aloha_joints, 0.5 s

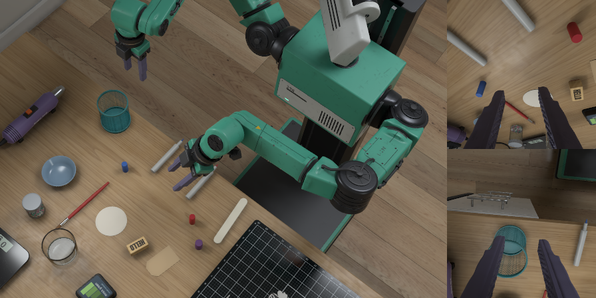R joints 26 126 -14 116 126 -88 13, 332 -419 185, 1 0 -100, 0 100 0, 40. L joints 104 7 -94 97 82 -66 61, 474 -165 125, 33 -35 -88, 58 81 -10, 40. Torso joints 602. Camera 964 283 1571, -38 -25 -89, -62 78 5
[1.806, 0.119, -1.642, 1.699, 1.434, -1.147, 1.056, 0.50, 0.450, 2.205, -0.249, 2.032, 2.192, -1.544, 0.231, 0.50, 0.602]

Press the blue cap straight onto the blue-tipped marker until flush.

[1.660, -0.064, -1.756, 1.517, 1.129, -0.817, 0.918, 0.50, 0.313, 2.158, -0.181, 2.042, 2.139, -1.456, 0.297, 0.50, 0.602]
